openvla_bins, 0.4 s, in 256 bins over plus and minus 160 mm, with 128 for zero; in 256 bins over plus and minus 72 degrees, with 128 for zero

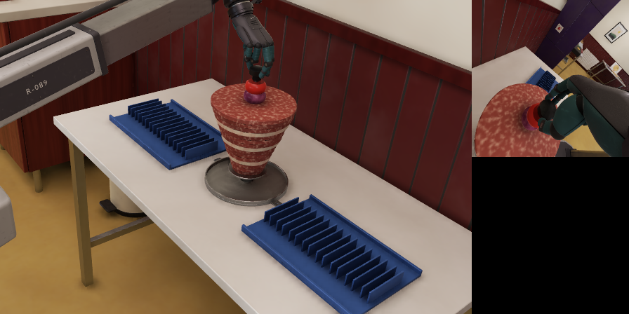R 54 -227 1425, -7 85 52, 64 43 -63, 38, tips 17 22 122, 25 74 123, 6 76 124, -9 29 65, -17 31 55. Base. Camera 886, 7 -85 -52

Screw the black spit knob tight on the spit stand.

128 129 128 134 60 86 129 128 123 128 127 133 128 128 132 128 129 129 133 128 128 130 128 128 128
